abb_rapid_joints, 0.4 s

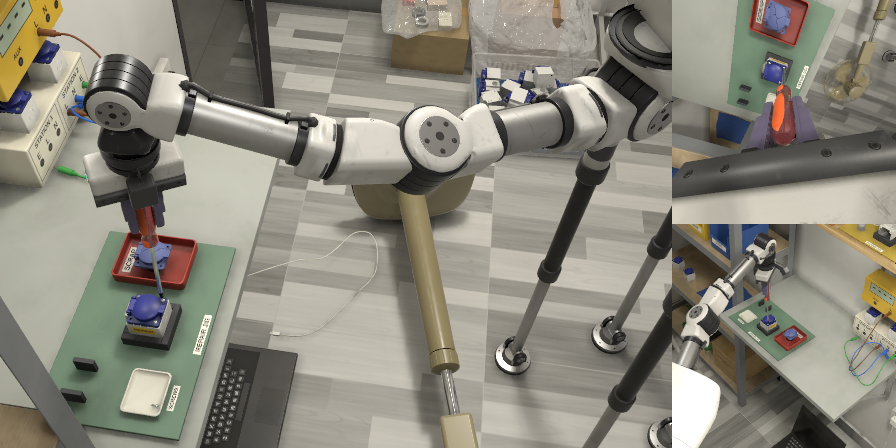R joints -16 97 64 36 -72 -107 -114, 938 -13 261, 6 -2 -100, -99 -10 -6, 22. Torso joints 678. Base. Camera 883 662 1066, -18 -59 -79, -96 29 0
MoveAbsJ [-15.8,96.9,63.9,35.7,-72.4,-107.0,-113.9], vmax, fine, tool0;
g_MoveTo 22.3;
Set_torso [678.3];
Set_base [0.0,0.0,0.0];

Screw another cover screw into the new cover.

MoveAbsJ [-16.2,96.7,63.9,36.5,-72.3,-107.1,-114.0], vmax, fine, tool0;
g_MoveTo 0.3;
